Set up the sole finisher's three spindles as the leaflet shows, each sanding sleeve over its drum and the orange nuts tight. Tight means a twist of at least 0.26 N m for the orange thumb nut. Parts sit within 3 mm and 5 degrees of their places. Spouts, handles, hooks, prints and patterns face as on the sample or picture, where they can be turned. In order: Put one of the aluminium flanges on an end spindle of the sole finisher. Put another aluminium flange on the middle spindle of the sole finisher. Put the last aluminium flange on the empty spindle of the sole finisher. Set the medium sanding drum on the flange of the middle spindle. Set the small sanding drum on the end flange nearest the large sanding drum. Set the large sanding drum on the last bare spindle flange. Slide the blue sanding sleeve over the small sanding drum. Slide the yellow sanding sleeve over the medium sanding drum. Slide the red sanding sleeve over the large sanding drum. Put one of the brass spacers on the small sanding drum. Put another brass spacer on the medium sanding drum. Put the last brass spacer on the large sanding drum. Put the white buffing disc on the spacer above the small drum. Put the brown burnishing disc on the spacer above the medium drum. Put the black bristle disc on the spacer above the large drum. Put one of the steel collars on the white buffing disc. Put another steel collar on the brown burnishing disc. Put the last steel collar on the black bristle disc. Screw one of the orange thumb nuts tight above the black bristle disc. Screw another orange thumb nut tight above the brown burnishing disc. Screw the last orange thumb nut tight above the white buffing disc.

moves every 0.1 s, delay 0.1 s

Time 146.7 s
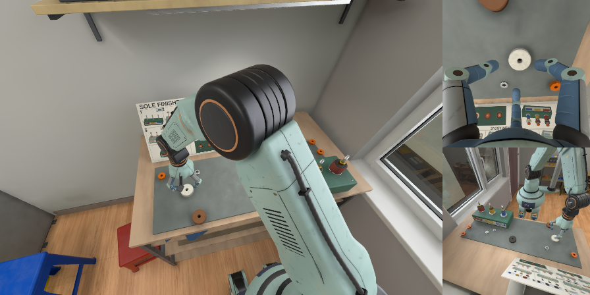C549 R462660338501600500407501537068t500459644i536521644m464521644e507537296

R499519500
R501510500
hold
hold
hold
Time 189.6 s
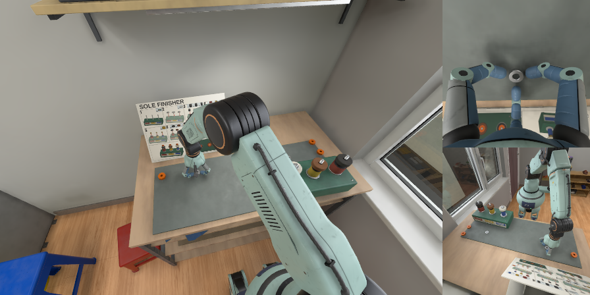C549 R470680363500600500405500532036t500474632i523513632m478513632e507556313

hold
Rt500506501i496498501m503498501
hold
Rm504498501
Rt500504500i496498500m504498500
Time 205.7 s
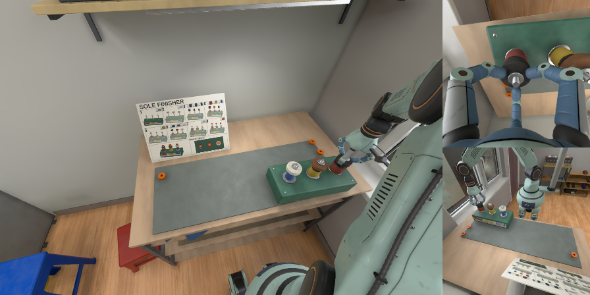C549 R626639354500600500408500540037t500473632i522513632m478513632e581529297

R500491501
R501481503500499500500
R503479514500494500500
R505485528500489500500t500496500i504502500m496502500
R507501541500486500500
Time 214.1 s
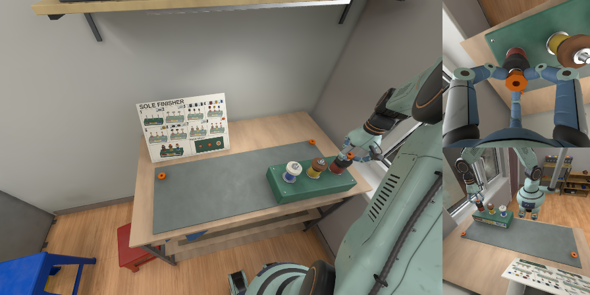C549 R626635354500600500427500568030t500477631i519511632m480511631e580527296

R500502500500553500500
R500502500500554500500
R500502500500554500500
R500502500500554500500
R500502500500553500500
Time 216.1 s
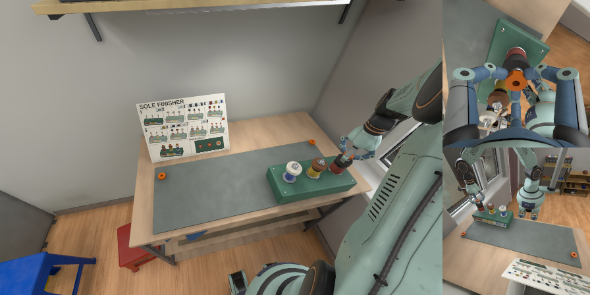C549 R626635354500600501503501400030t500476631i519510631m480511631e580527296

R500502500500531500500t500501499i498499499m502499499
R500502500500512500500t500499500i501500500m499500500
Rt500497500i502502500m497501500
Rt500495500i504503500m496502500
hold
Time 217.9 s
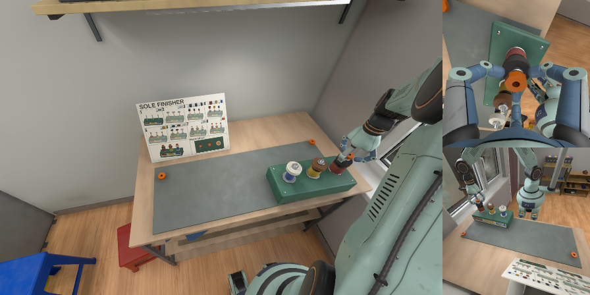C549 R626636354500600500508500400043t500470632i526515632m475514633e580528296

R501500500501444500500
R501500499500444500500
R500500500500445500500
R500500500500445500500
R500499500500444500500
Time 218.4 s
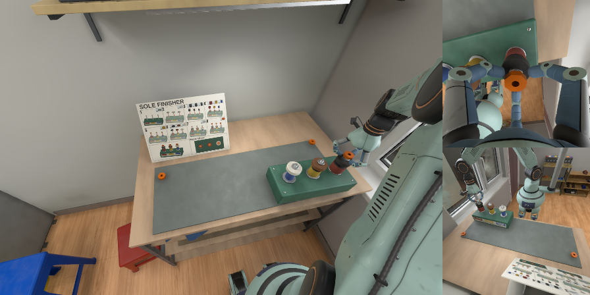C549 R626636354500600500590500457043t500470632i526515632m475514633e580528296

R500499500500445501500
R500500500500445501500
R500500500500444500500
R500500500500444500500
R500500500500445500500
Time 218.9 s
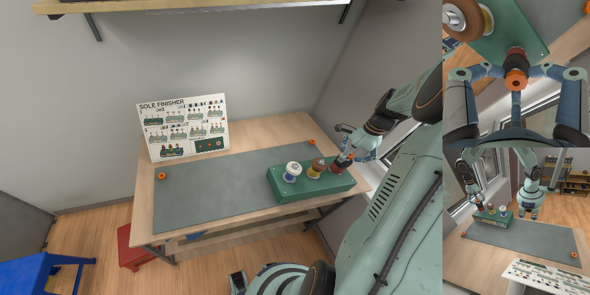C549 R626636354500600500583500557043t500470632i526515632m475514633e580528296

R500500500501444500500
R500500500501444500500
R500500500500444500500
R500500500500445500500
R500500500500444500500
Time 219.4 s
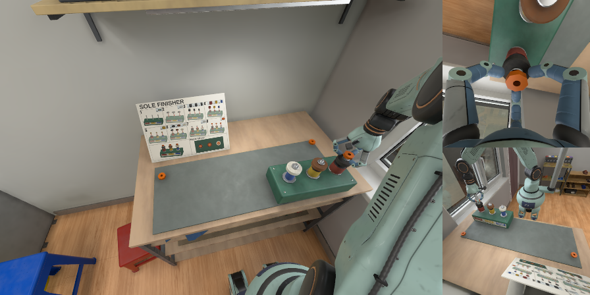C549 R626635354500600500493500600043t500470632i526515632m475514633e580527296

R500499500500445500500
R500499500500445500500
R500500500500444500500
R500500500500444500500
R500500500500445500500
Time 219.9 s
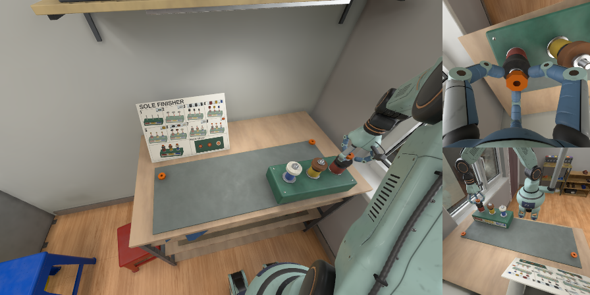C549 R626635354500600500410500544043t500470632i526515632m475514633e580527296

R500500500500444500500t500501500
R500500500501444500500t500503500i497498499m503498499
R500500500501448500500t500502500i498499500m502499500
R500500500500467500500t500503499i497498498m504498498
R500500500500488500500t500499500i500500501m500501500
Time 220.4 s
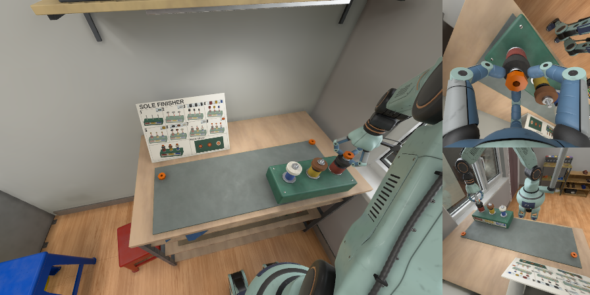C549 R626635354500600500415500448040t500473632i524514632m476514632e580527295

R500500500500498500500t500500501i500500501m500500501
Rt500504501i497498501m503498501
Ri496498500
Rt500505500i495497500m504497500
Rt500504500i496498500m500500499
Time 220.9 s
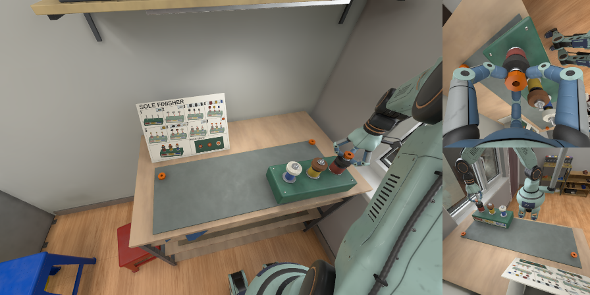C549 R626635354500600500421500439034t500476633i522513633m478513633e580527296

Rt500499500i499500500m501499499
Rt500501498i496498497m505497497
Rt500503497i494496496m509495496
Rm508495496
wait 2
R500499500500523500500
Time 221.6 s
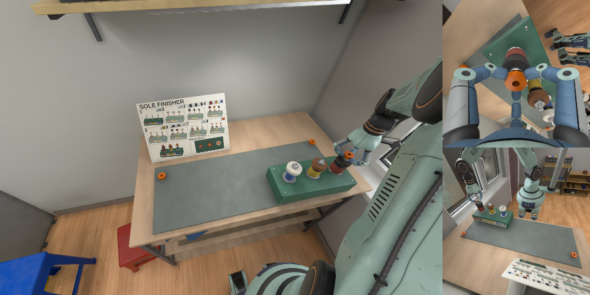C549 R626635354500600500421500439031t500477632i519511632m479512632e580527296

R500499500500546500500t500504498m507495496
R500500500500555500500t500505497i493496496m508495495
R500500500500556500500i492496495m509494495
R500499500499556500500
R500499500499555500500
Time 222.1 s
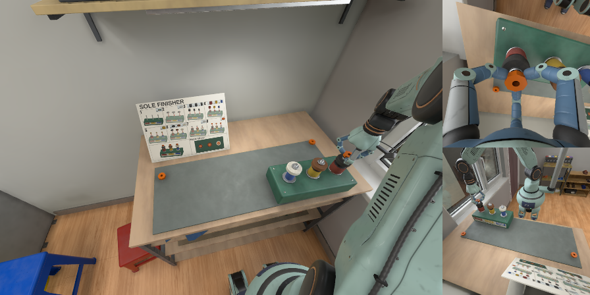C549 R626635354500600500402500520030t500477632i520511632m480512632e580527295

R500499500500555500500
R500499500500556500500m508494495
R500499500500556500500
R500499500500556500500
R500499500500556500500
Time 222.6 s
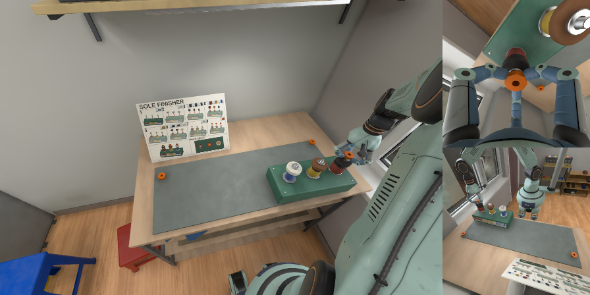C549 R626635354500600500466500594030t500477632i520511632m480512632e580527296

R500499500500556500500
R500499500500556500500
R500499500500556500500
R500499500500555500500m507493495
R500499500500557500500
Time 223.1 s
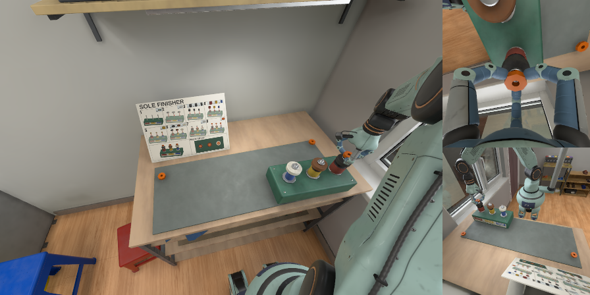C549 R626636354500600500564500577030t500477632i519511632m480512632e580527296

R500499500500557500500
R500499500500555500500
R500499500500556500500
R500499500500555500500
R500499500500555500500
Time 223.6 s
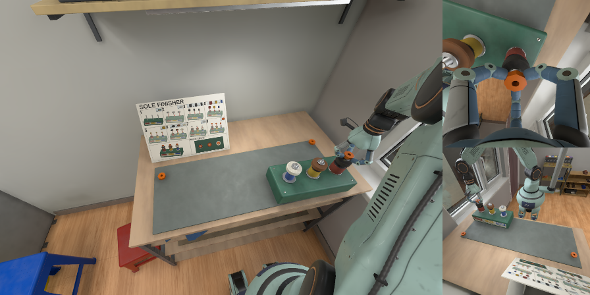C549 R626636354500600500598500483030t500477632i519511632m480511632e580528296

R500499500500555500500
R500499500500556500500
R500499500500556500500
R500499500499555500500
R500499500499556500500
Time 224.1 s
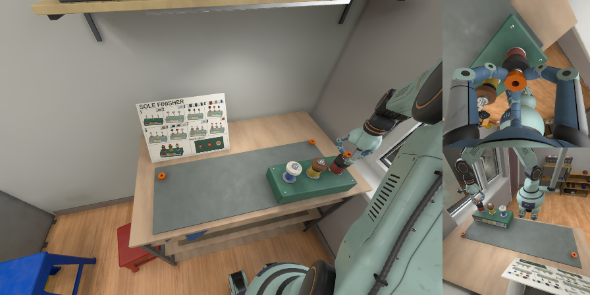C549 R626636354500600500536500407030t500477632i519511632m479511632e580528296

R500499501500557500500
R500499501500553499500t500504498i495497497m506495497
R500499500500532500500t500501499i498499499m502498499
R500499501500511500500t500499500i501500500m499500500
Rt500497500i503501500m497501500
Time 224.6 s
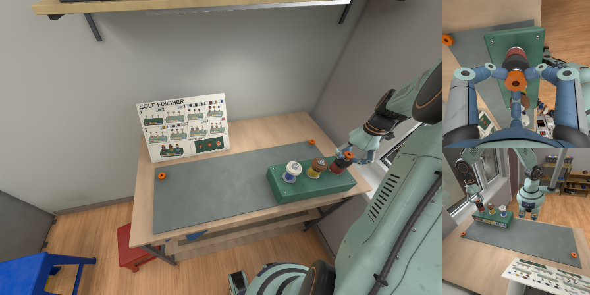C549 R626636354500600500457500410031t500476632i519511632m479512633e580528296

Rt500495501i504502500m496502500
Rt500494500i505503500m496502499
Rt500496500
hold
Rm500501500
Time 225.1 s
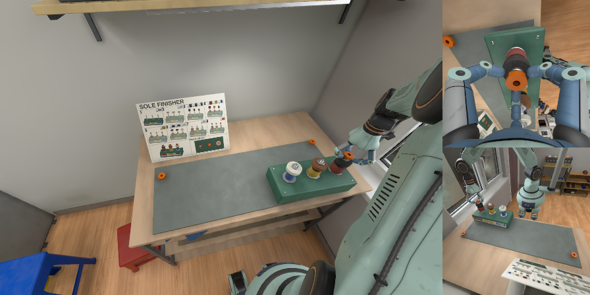C549 R626635354500600500456500410043t500470632i525514632m474514632e580528296

hold
hold
R500500500500477500500
R500500500500454500500
R500500500500446500500
R500500500500445500500
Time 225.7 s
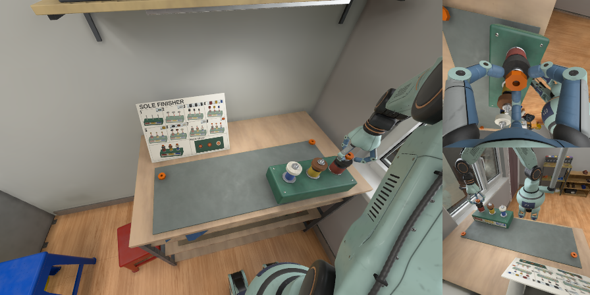C549 R626635354500600500498500400044t500470632i526515632m474515632e580528296

R500500500500444500500
R500500500500444500500
R500500499501444500500
R500500499501444501500
R500500500500444501500
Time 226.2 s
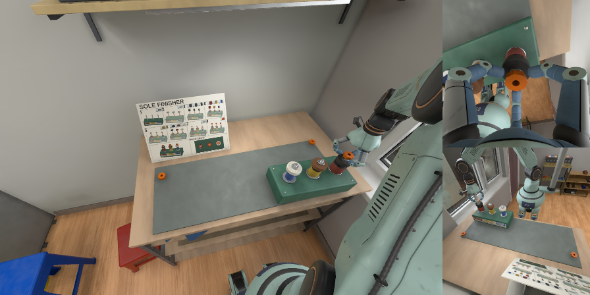C549 R626636354500600500586500448044t500470632i526515632m475515632e580527296

R500500500500445500500
R500500500500444500500
R500500500500444500500
R500500500500445500500
R500500500501444500500
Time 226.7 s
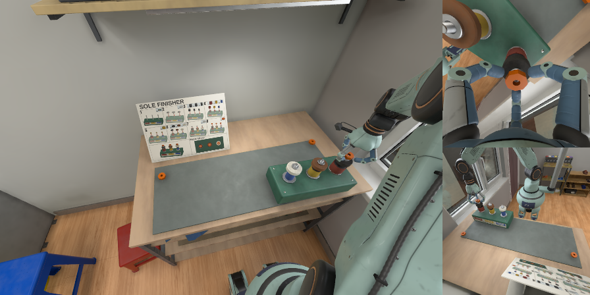C549 R626636354500600500588500547044t500470632i526515632m475515632e580528296

R500500500501444500500
R500500500500444500500
R500500500500445500500
R500500500500444500500
R500500500500444500500
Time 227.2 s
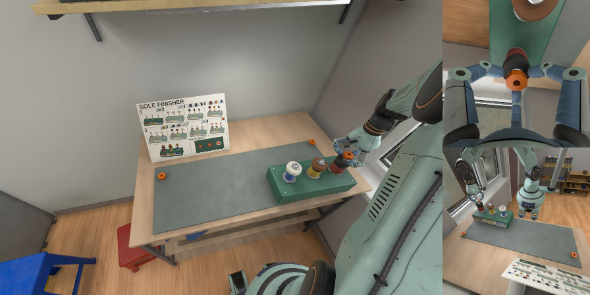C549 R626636354500600500504500600044t500470632i526515632m475515632e580527295

R499500500500444500500
R500500500500445500500
R500500500500444500500
R500500500500444500500
R500500500500444500500
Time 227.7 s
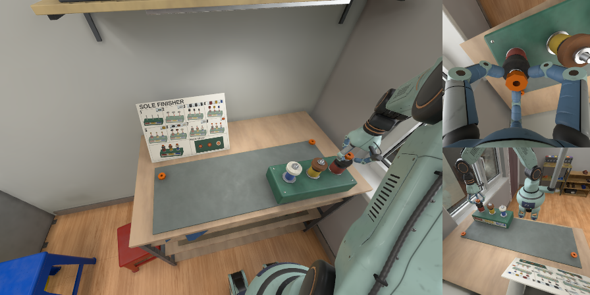C549 R626636354500600500410500544044t500470632i526515632m475515632e580527296

R500500500500445500500
R500500500500445500500t500501500
R500500500501444500500t500503500i497498499m503498499
R500500500501448500500i498499500m502499500
R500500500500468500500t500503499i497498499m503498499
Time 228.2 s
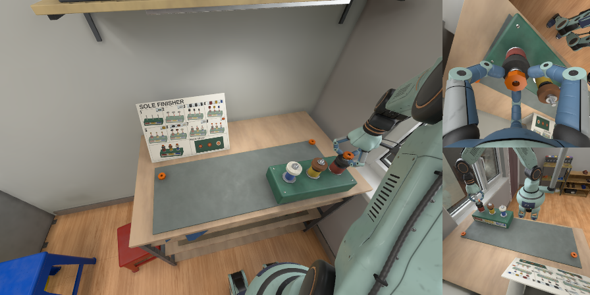C549 R626636354500600500411500455041t500472632i525514632m476514632e580527296

R500500500500488500500t500500501i500500501m499500501
Rt500502499i497498499m503498499
Rt500504501i496498501m503498501
hold
Rt500504501i496498501m503498501
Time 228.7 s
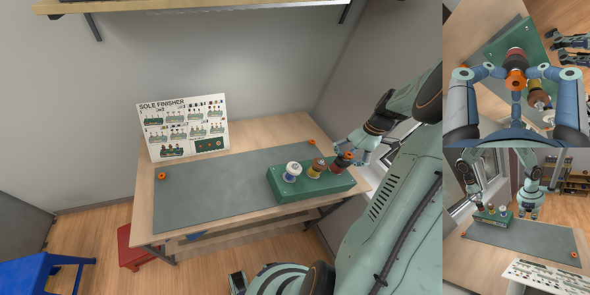C549 R626636354500600500421500438034t500475632i521512632m479512632e580527296

Rt500499500i499500500m501500500
Rt500501498i496498497m504498497
Rt500504497i493496495m507496495
Rt500506496i491495494m509495494
hold
Rt500505498i492496496m508495496
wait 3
R499499500500523500500
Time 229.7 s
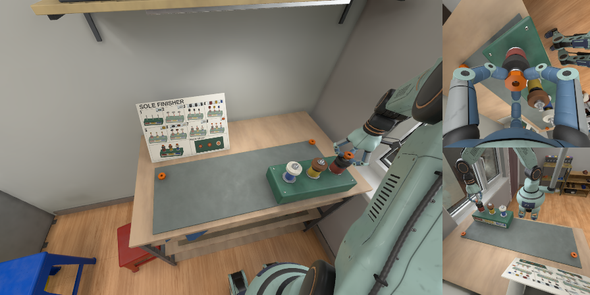C549 R626636354500600500421500438030t500477632i519511632m480511632e580527295

R499499500499546500500
R499500500499555500500
R499500500500556500500
R499500500500555500500
R500500500500556500500
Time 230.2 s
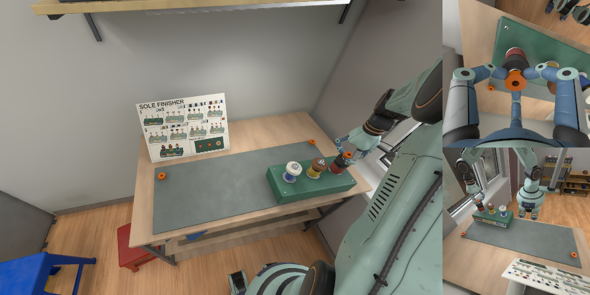C549 R626636354500600500400500509030t500476632i519510632m480511632e580527295

R500500500500555500500
R499499500499556500500
R499500500499557500500
R500500500500556500500
R500499500500555500500
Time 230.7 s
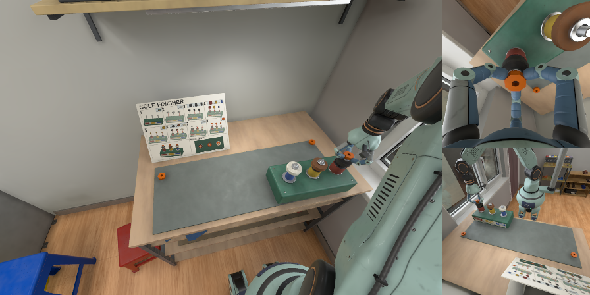C549 R626636354500600500458500591030t500476632i519510632m480511632e580528296

R500500500500556500500
R500500500500556500500
R499499500500557500500
R499500500500555500500
R500500500500556500500
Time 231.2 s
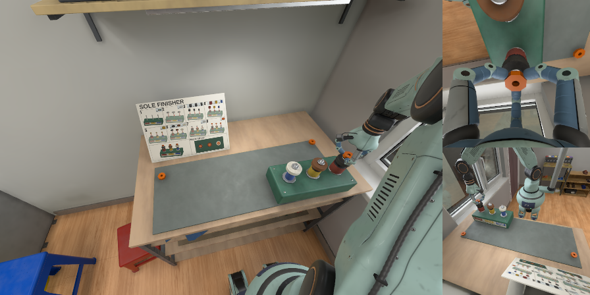C549 R626636354500600500556500583030t500477632i519511632m480511632e580528296

R500499500500556500500
R500500500500556500500
R500500500500557500500
R499499500500556500500
R499500500500555500500
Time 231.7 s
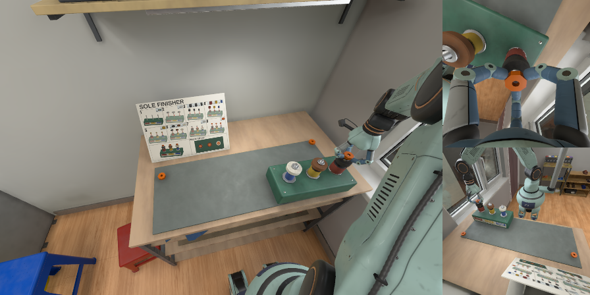C549 R626636354500600500600500493030t500477632i519511632m480512632e580528296

R500500500499555500500
R500499500499556500500m507494495
R499500500500556499500
R499500500500555499500
R499499500500555500500
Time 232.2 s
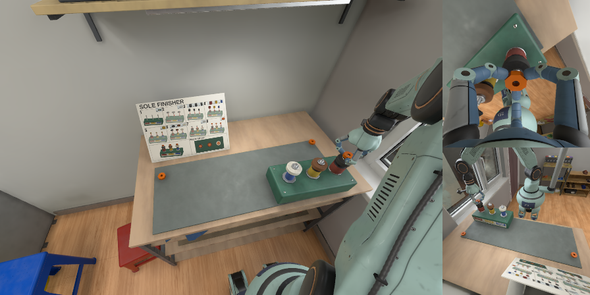C549 R626636354500600500544500410030t500477632i519511632m480511632e580528296

R499500500500555500500
R499500500500553500500t500503498i494497497m505495497
R499499500499533500500t500501499i498499499m502498499
R500499500499511500500t500499500i501501500m499501500
R500500501500502500500t500497500i502502500m497502500
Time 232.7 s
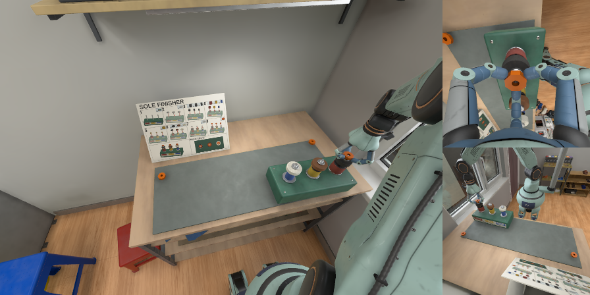C549 R626636354500600500457500410030t500476632i520510632m480511632e580528296

Rt500495500i504503500m496503500
Rt500495500i505504500m495503500
Rm496502500
hold
Ri501501500
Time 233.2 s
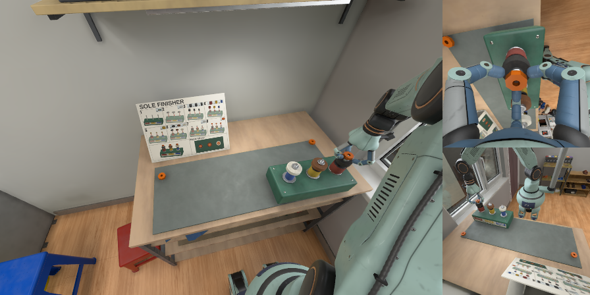C549 R626636354500600500456500410042t500471632i525514632m475515632e580528296

hold
hold
R500500500500477500500
R500500500500454500500
R500500500500445500500
R500499500501444500500
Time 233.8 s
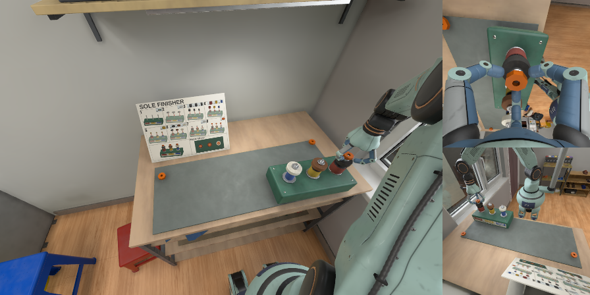C549 R626636354500600500488500401044t500470632i526515633m474515632e580528296

R500499500501443500500
R500500500500444500500
R500500500500444500500
R500500500500444500500
R500500500500444500500
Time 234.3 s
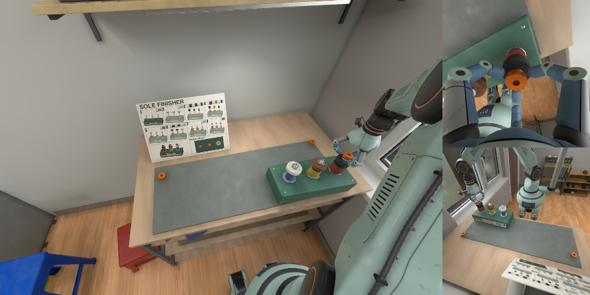C549 R626636354500600500579500439044t500470632i526515633m474515632e580528296

R500500500500444501500
R500500500500444501500
R500500500501445500500
R500500500501445500500
R500500500500444500500
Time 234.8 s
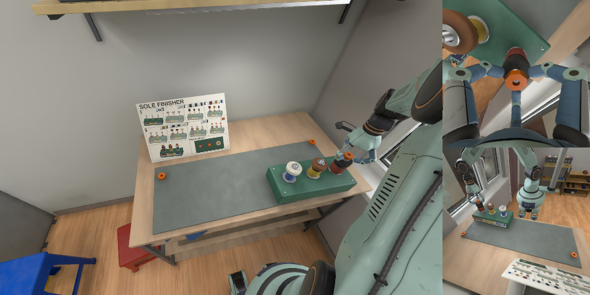C549 R626636354500600500593500537044t500470632i526515633m474515632e580528296

R500500500500444500500
R500500500500445500500
R500499500500444500500
R500500500500444500500
R500500500500444500500
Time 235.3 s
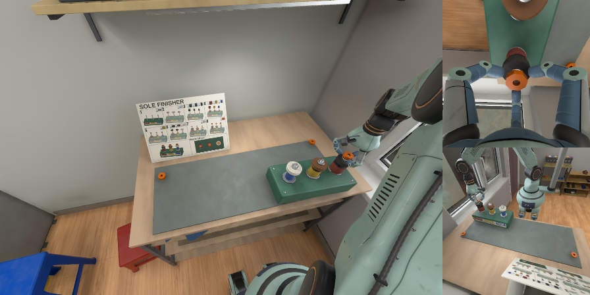C549 R626636354500600500514500599044t500470632i526515633m474515632e580528296

R500500500500444500500
R500500500500445500500
R500500500500445500500
R500500500500444500500
R500500500500444500500
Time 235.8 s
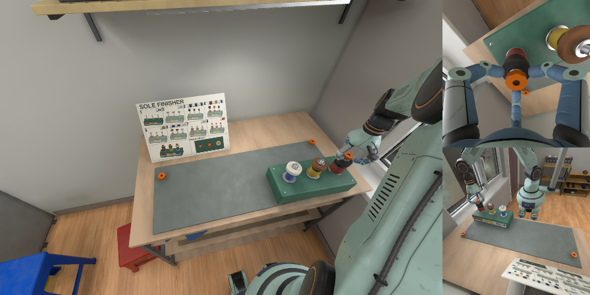C549 R626636354500600500422500562044t500470632i526515633m474515632e580528296

R500500500500445500500
R500500500500445500500t500501500
R500499500501444501500t500505499i494497498m505497498
R500499500501448501500t500503500i497498500m502499500
R500500500500467500500t500507498i492495496m508495497
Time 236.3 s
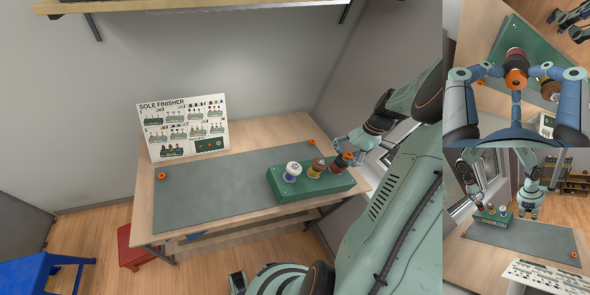C549 R626636354500600500407500464043t500471632i525515632m475515632e580528296

Rt500499501i500500501m499500501
Rt500499501m499500501
R500500500500500500500t500500501i499499500m502499500
Rt500508496i489494494m511494494
Rt500515492i481489487m519489488
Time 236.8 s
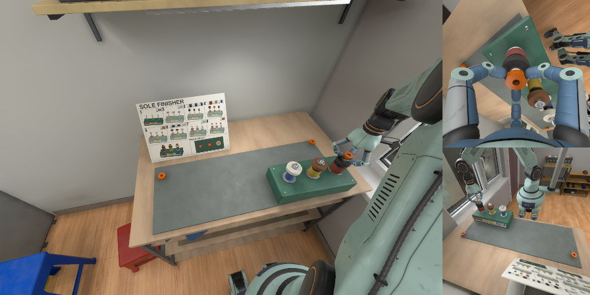C549 R626636354500600500421500439036t500474632i522513632m477513632e580528296

Rt500500501i501501501m499501501
Rt500505498i493496497m507497497
Rt500511495i486492492m514493492
Rt500515491i480488486m520489486
Ri481489486
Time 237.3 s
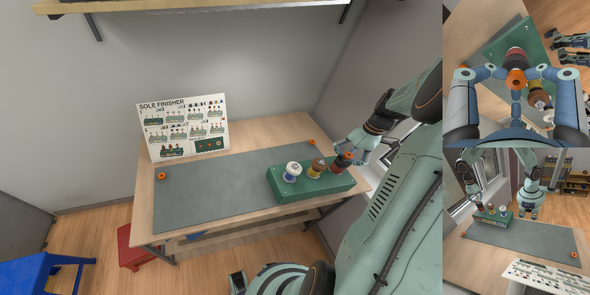C549 R626636354500600500421500439029t500478631i519511631m481511631e580528296

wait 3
Rm519491487
R501499499
hold
hold
R501499499500523500500
R501499499500546500500
R501499498500555500500
R501499498500556500500
R500499498500557500500
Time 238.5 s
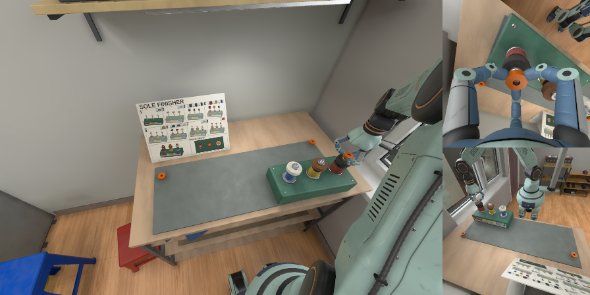C549 R626636354500600500401500487028t500478631i519511631m481511631e580528295

R500499498500557500500
R500499498499557500500
R500499498499557500500
R500499498500556500500
R500499498500556500500
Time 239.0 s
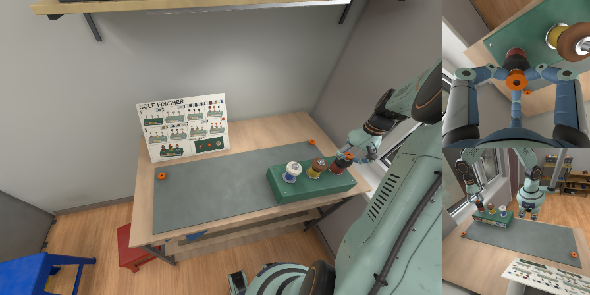C549 R626636354500600500439500580028t500478631i519511631m481511631e580528295

R500499498500557500500
R500499499500556500500
R500499499500556500500
R500499499500556500500
R500499499500556500500
